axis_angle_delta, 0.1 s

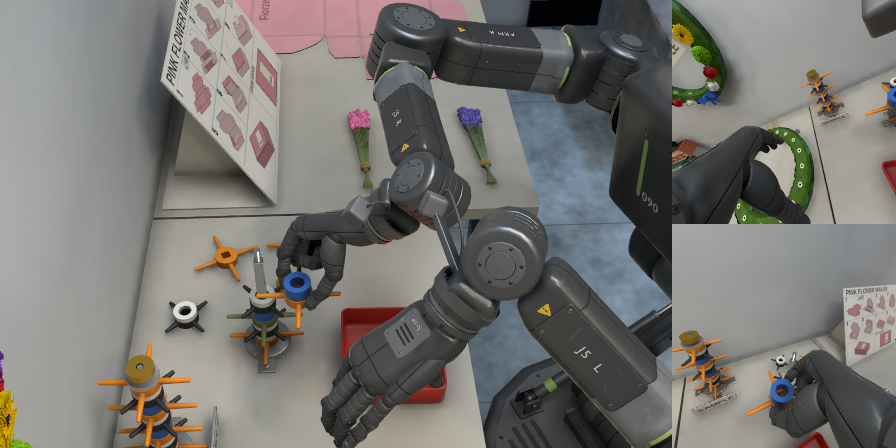R 617 -68 180, 46 21 -86, 42 -91 0, 18, tips 15 24 124, 15 70 125, 7 44 63, -10 42 57, -22 42 51. L 599 147 239, 0 0 -100, -100 0 0, 96, tips 15 12 123, 21 -106 124, 4 -106 125, -13 -107 122, -28 -104 102. Camera 811 560 973, -25 -65 -72, -93 37 -1

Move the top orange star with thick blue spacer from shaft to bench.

right position: 1.5 1.9 -4.8; rotation: 0.87 0.49 0.09 0.1; gripper: 0.3; thumb: 0.1 1.1 -0.2; index: 0.2 -1.1 -0.3; middle: 0.0 0.0 0.0; ring: -0.1 0.0 0.0; little: 0.1 0.0 0.1
left position: 0.1 0.0 0.0; rotation: 0.71 0.60 -0.38 0.1
